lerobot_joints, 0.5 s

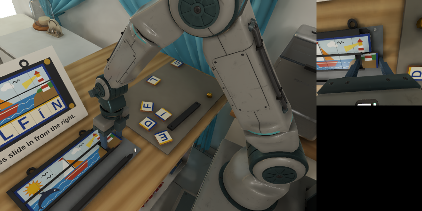R joints -18 31 -15 120 24 31 -8, 495 56 24, 2 7 -100, -13 -99 -8, 57. Torso joints 473. Camera 189 395 626, 29 -66 -70, -87 -48 9
{"j1.pos": -17.7, "j2.pos": 31.5, "j3.pos": -15.0, "j4.pos": 119.5, "j5.pos": 23.8, "j6.pos": 30.7, "j7.pos": -8.3, "grip.pos": 52, "t1.pos": 473.5}

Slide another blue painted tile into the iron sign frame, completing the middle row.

{"j1.pos": -12.2, "j2.pos": 30.8, "j3.pos": -9.4, "j4.pos": 119.9, "j5.pos": 29.3, "j6.pos": 30.7, "j7.pos": -13.9, "grip.pos": 52, "t1.pos": 473.5}
